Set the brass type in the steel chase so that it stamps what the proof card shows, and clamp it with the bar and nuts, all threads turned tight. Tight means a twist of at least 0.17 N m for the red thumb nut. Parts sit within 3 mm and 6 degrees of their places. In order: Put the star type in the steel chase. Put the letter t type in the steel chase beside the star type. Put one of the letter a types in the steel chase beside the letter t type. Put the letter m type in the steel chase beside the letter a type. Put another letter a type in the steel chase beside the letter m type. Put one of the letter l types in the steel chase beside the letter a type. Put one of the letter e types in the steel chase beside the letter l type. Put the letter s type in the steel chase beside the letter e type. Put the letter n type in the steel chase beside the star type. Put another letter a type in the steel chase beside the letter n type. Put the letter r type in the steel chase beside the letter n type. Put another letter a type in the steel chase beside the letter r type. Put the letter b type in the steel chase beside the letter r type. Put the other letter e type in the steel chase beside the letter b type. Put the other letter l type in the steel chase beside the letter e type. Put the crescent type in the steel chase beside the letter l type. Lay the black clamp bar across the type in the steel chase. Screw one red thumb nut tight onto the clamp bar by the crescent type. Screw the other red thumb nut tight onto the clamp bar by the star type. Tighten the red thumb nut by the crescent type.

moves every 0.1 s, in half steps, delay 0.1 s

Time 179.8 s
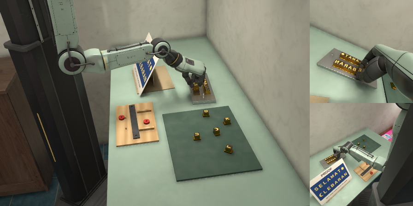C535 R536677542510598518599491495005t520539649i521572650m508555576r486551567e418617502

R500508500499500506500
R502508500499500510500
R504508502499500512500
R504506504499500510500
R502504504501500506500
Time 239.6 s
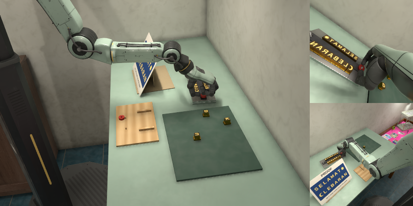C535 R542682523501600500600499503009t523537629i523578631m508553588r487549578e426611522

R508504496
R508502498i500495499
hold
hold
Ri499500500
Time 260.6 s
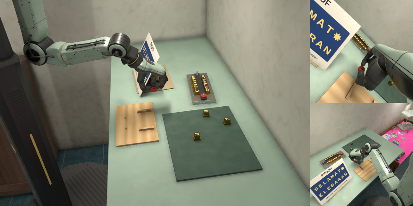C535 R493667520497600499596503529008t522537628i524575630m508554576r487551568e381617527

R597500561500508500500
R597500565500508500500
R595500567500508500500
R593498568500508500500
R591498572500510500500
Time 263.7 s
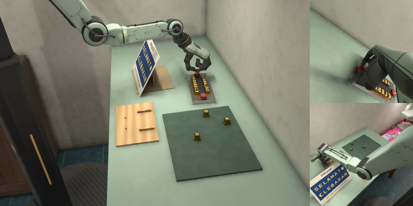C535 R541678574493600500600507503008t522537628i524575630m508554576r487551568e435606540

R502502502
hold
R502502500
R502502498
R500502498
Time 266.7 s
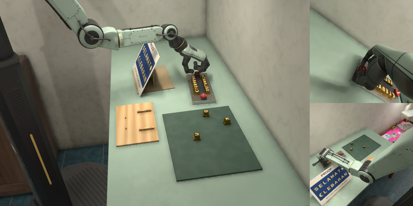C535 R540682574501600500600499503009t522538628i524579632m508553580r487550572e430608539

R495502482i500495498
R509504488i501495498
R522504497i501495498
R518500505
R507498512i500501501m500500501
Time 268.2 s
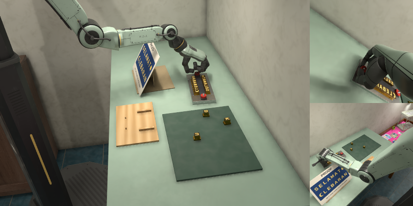C535 R540682575501600500600499503006t524540628i524579632m508552583r487549573e430608539

R495502480
R495502482t499499500i500495498
R509502488i500495498
R522504495i500495498
R518502507i500497499
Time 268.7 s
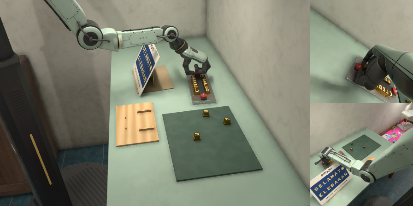C535 R541682570500600500600500503008t522537628i524576630m508552585r487549576e430608538

R507500514i500501501r500499500
R503500518t502503499
R505500520t503504499i500502501
R507500522
R507500520t504505498
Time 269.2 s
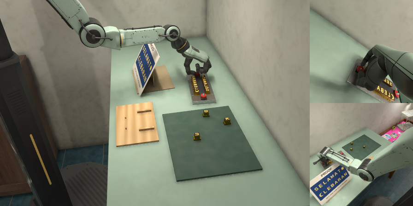C535 R542682573500600500600500503010t520535630i524575630m508552585r487549576e433607539

R495502514
R482500505t503506497
R482500493t500502499m500500501r500500501
R493500486t499499501m500500503r500500502
R499500480t498498501r500500502
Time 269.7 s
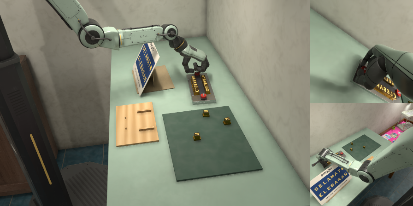C535 R540682576501600500600499503006t524540627i524577631m508552585r487548576e430608540

R499502478
R495502480i500496498r500500501
R495502482i500495498
R501502488
R508504494i500495499
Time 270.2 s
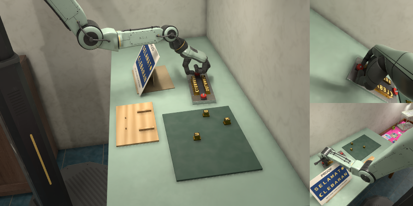C535 R540682571501600500600499503009t522538628i523578631m508552588r487548578e429609538

Ri500496499
hold
hold
R506498500i499500500
R512500503
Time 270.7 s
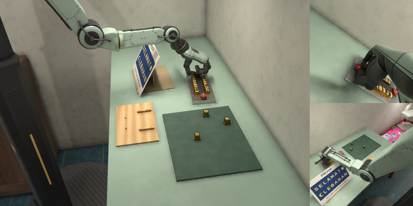C535 R541682570500600500600500503006t522538628i524573630m508552588r487548578e431608538

R510500508i499501501
R505500514i500502501
R505500520
R505500522t503502499
R507500522t503503499
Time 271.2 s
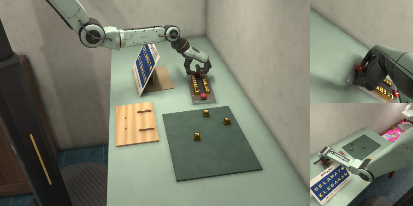C535 R542682572500600500600500503009t520535629i524575631m508552588r487548578e432607539

R507502520
R493502512t503504498
R480500503t502505498
R482500493t500501500
R495498486t499499501m500500501r500500501
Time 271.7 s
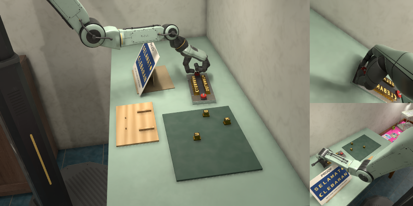C535 R540682576500600500600500503007t524538628i524575631m508552588r487549578e431608540

R499500480
R499502478t499499500
R495502478i500495498
R495502480i500495498
R509502488i500494498
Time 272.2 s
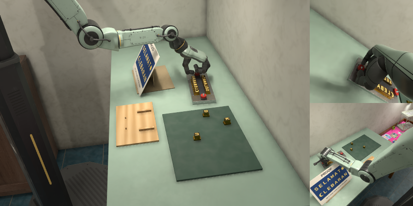C535 R540682572501600500600499503009t522537629i524579632m508552589r487549579e430609538

R520504497i500494498
R518502507
R507500514i500501500
R503500518i500502501
R503502520t503504499
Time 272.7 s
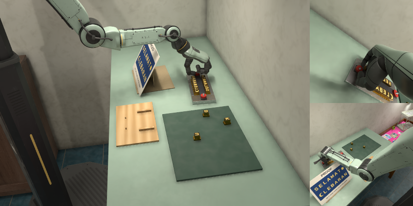C535 R542682571500600500600500503009t520534629i524573630m508552589r487549579e432607539

R507502520i500502501
R505502520t503504498
R493502514t503505498
R482502503t502505498
R482500493t500501500
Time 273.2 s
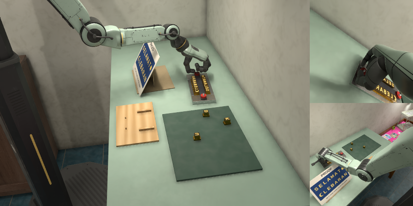C535 R541682576500600500600500503007t523538628i524576631m508552589r487549579e432607540

R493498486t499498501
R499500480i500498499
R499502478i500495498
R495502480i500494497
R495500482
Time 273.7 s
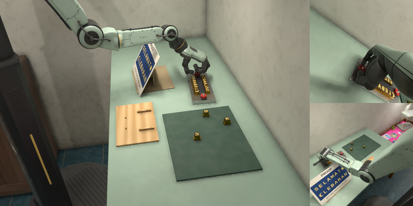C535 R540682573501600500600499503010t523537629i524579632m508552589r487549579e430609539

R509502488i500494497
R520502497i501494498
R518502505i500496499
R507500512i500501501
R503500518t501504499
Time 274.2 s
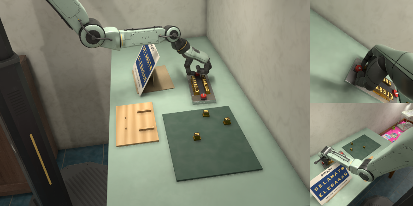C535 R542682571500600500600500503010t521534629i524573629m508552589r487549579e432607539

R503500522i500503501
R507502522t503504499
R505502520t503505498
R493502514
R482500505
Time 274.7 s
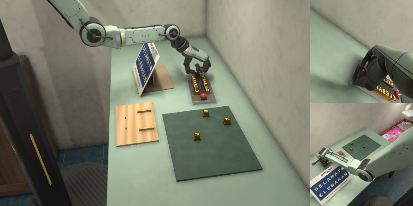C535 R542682575500600500600500503010t521535630i524576630m508552589r487549579e433607540

R482500493t500501499m500500501
R493498486t499498500r500500501
R499500480t499498501
R499502476i499496499
R495502478
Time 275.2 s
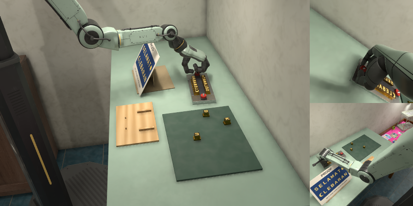C535 R540682574501600500600499503009t522538628i524579632m508552589r487548580e430608539

R495502482i500495498
R501504488i501494498
R508504494
Ri500495498
Ri500497499
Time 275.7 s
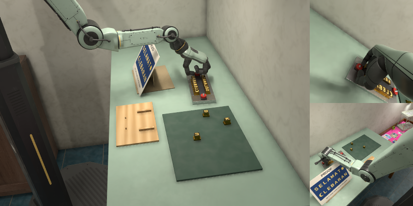C535 R541682570501600500600499503007t522537629i524575630m508552589r486549580e430608538

hold
Ri500499500
R500500500
R508502500i499500500
R514502501
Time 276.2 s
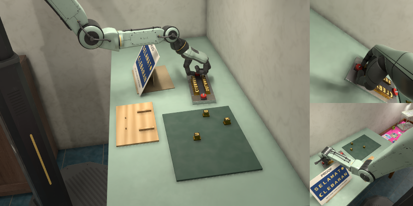C535 R541682570500600500600500503007t522537629i524574630m508552589r486549580e431608538

R510500506i499501501
R505500514i500502500
R505500520i500502500
R505500520i500501500
R507502520t503503498
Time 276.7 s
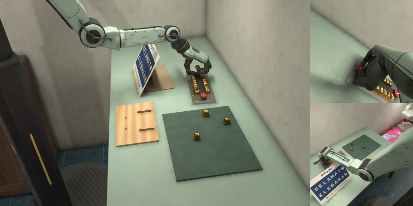C535 R542682572500600500600500503010t520535630i524575630m508552589r486549580e433607539

R507502520t504504498
R495500514
R482500505t503505498
R482500493t500501500
R493498486t499499501
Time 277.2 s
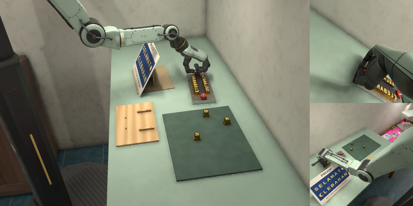C535 R540683576500600500600500503007t524538628i524576630m508552589r486549580e431608540

R499500480t498498501
R499502478i500496498
R495502478i500495498
R495502482i500495498
R509502488i501494498
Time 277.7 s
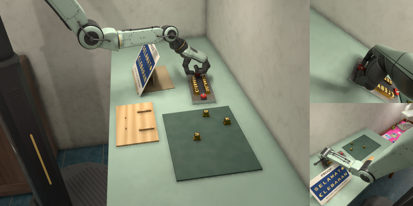C535 R540682572501600500600499503010t522537629i523579631m508552589r486549580e430609538

R522502495
R518502505i500496499
R507500514i499501501
R503500518t501504499
R505500520t503504499i500503501
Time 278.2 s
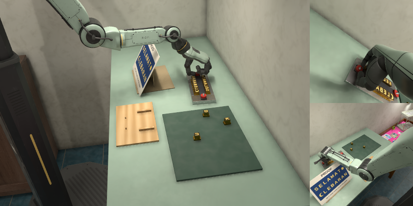C535 R542683571500600500600500503009t520534629i524573630m508552589r486549580e433607539

R507502522
R507502522t504505498i500501500
R495500514
R482500505t503506498
R482500493t500502499
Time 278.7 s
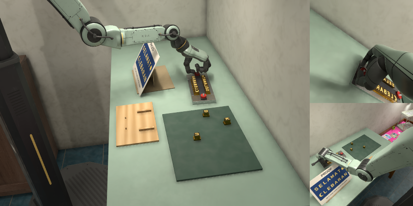C535 R541683576500600500600500503007t523538628i524576631m508552590r486549580e433607540

R493500486t499499501
R499500480t499497501
R499502478t499498501i500496499
R495502478i500495498
R495502480i500495498
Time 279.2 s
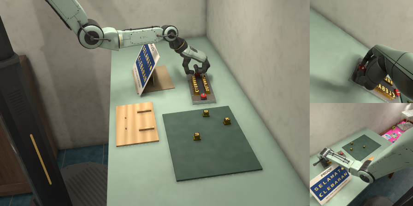C535 R540683573501600500600499503009t523538629i523579632m508552590r486549580e430608539

R509502486
R520502497i501495498
R518502507i500497499
R507500514i500501501
R503500518
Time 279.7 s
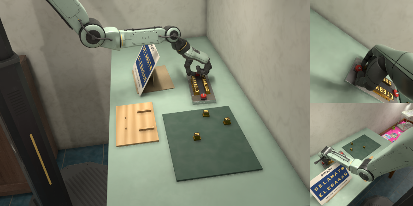C535 R542683571500600500600500503010t521534630i524573629m508552590r486549580e433607539

R505502520
R507502522t504504498i500501500
R507502522
R495502516t504505498
R482500507
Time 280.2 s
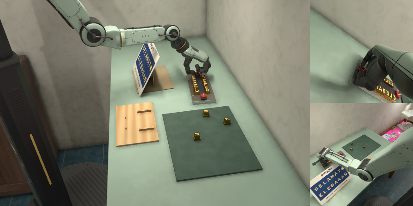C535 R542683575500600500600500503010t521535629i524575630m508552590r486549580e433607540

R482500493t501502499
R493498486t499499500
R499500480t498498501
R499502476
R495502476i499496499
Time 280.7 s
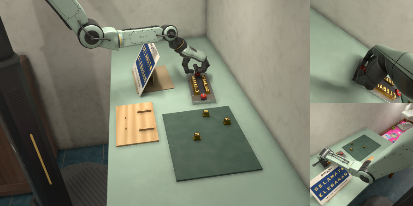C535 R540683575501600500600499503008t523538628i524579632m508552590r486549580e430608539

R495502480i500495498
R501502486
R506504494i500495498
R506504498i500496499
hold
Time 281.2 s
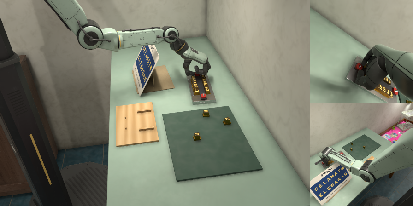C535 R541683570501600500600499503008t522537629i524575630m508552590r486549580e431608538

R500500500
hold
R502500500
R508500500i499500501
R512500503
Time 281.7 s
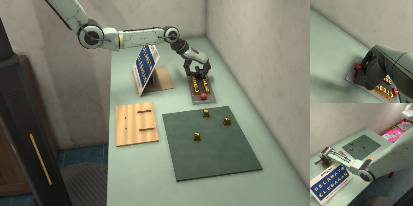C535 R541683570500600500600500503007t522537629i524574630m508552590r486549580e431608538

R510498508i499501501
R505500514t501502499i500501500
R503500518i500501500
R505500522t504503499i500501500
R507500524
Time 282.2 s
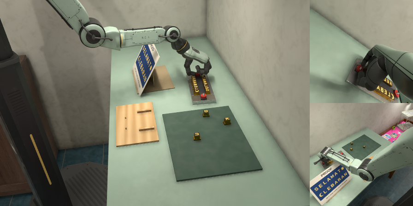C535 R542683572500600500600500503009t519535629i524575631m508552590r486549580e433607539

R507500522t505504499
R493500516t505505498
R482500505
R482500493t500502499
R493500486t498499501
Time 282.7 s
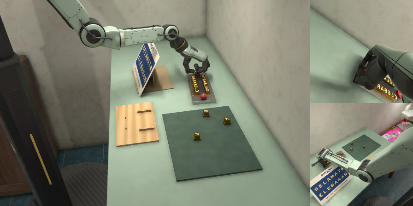C535 R540683576500600500600500503006t524539628i524575631m508552590r486549580e431608540

R499502480t498498501
R499502474i500497498
R495502472
R495502478i500495498
R507504486
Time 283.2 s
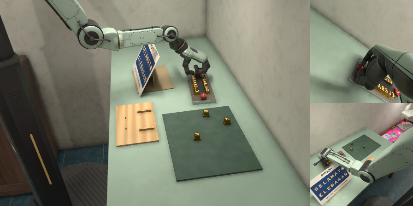C535 R540682572501600500600499503009t523537629i524578631m508552590r486549580e430609538

R520504497
R518502507i500497499
R507498514i500501500
R503500518i500502501
R503500520t503504499
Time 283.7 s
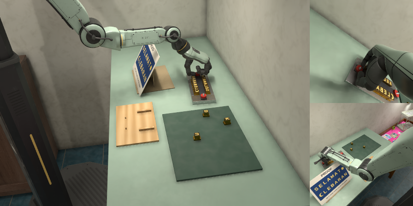C535 R542683571500600500600500503009t520535630i524574630m508552590r486549580e433607539

R505500524t504504498
R505500524t506504498
R495500518t506505498
R484500507
R482502493t500501500
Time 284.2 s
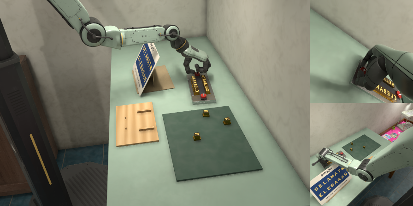C535 R541683576501600500600499503008t523537628i524576631m508552590r486549580e432607540

R493500486t499498501
R499500480t498498501
R497502478i500497499
R495504478i500496498
R493504480i500495498
